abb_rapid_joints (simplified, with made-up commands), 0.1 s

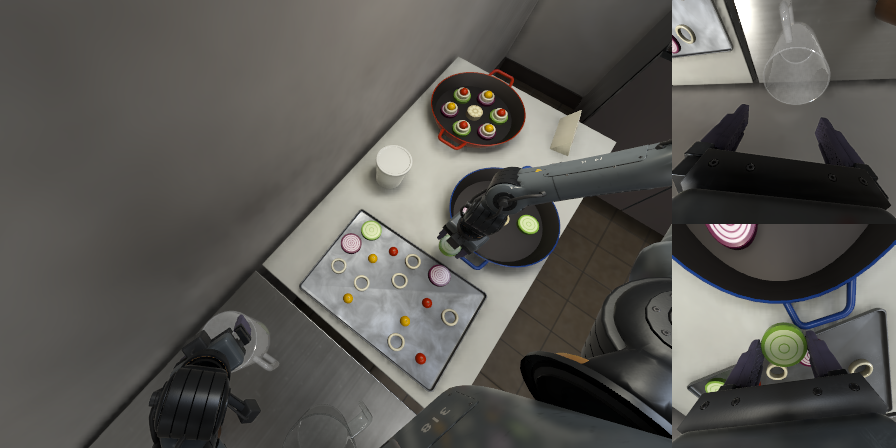R joints 58 83 -114 111 -37 -21 16, 230 -448 1078, 0 0 -100, -100 -5 0, 60. L joints -19 -9 -7 144 -48 -105 46, 335 144 1291, 42 0 -91, 0 100 0, 94. Torso joints 786. Base. Head -35 69. Camera 206 -32 1894, 30 -21 -93, -57 -82 0
T_ROB_R: MoveAbsJ [58.0,83.0,-113.6,111.3,-37.1,-20.9,15.8], v10, fine, tool0;
T_ROB_R: g_MoveTo 59.8;
T_ROB_L: MoveAbsJ [-19.1,-9.0,-7.2,143.8,-48.2,-105.4,46.2], v10, fine, tool0;
T_ROB_L: g_MoveTo 94.0;
Set_torso [786.4];
Set_base [0.0,0.0,0.0];
Set_head [-35.1,68.5];

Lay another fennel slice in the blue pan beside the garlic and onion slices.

T_ROB_R: MoveAbsJ [56.4,87.9,-113.4,107.1,-34.2,-15.3,7.4], v400, fine, tool0;
T_ROB_R: g_MoveTo 57.1;
T_ROB_L: MoveAbsJ [-19.0,-8.9,-7.2,143.7,-48.3,-105.4,46.4], v10, fine, tool0;
Set_base [0.1,0.1,0.0];
Set_head [-35.0,68.5];
